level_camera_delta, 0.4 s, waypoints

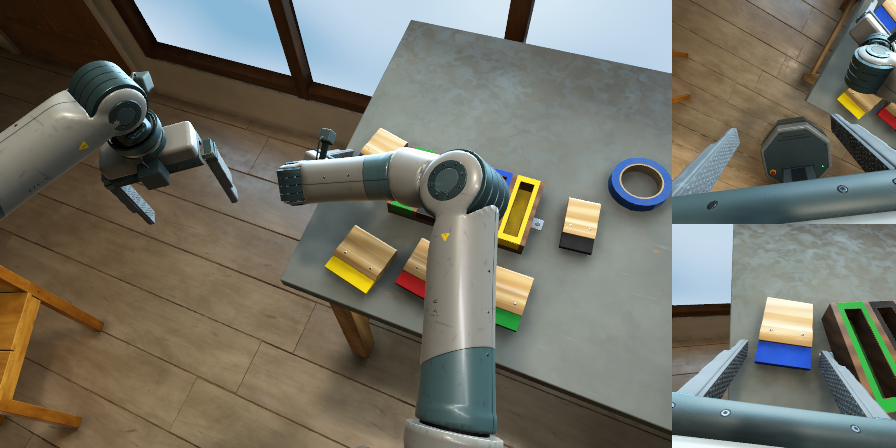R -73 1016 658, 44 71 55, 78 0 -62, 99. L -339 727 425, 0 100 0, 98 0 21, 128. Camera 1837, -12 88 45, 99 14 0

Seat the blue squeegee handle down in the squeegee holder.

R500500500500500500456 L500500500500500500500
